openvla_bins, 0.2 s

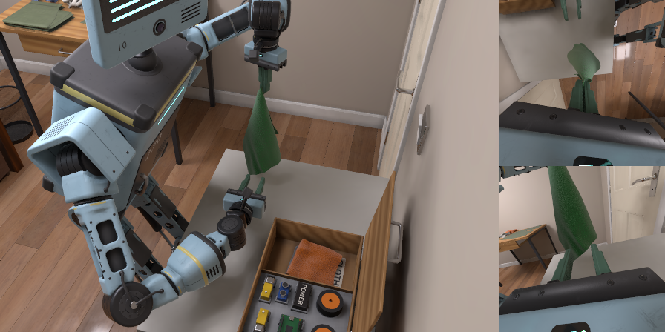R 16 43 1346, 29 -63 72, 96 19 -23, 34. L 44 -227 1316, 0 78 63, -81 -37 46, 2. Base. Camera 1096, -2 -73 -69

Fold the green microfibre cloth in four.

129 127 131 128 128 128 78 127 128 128 129 151 145 1 128 128 128
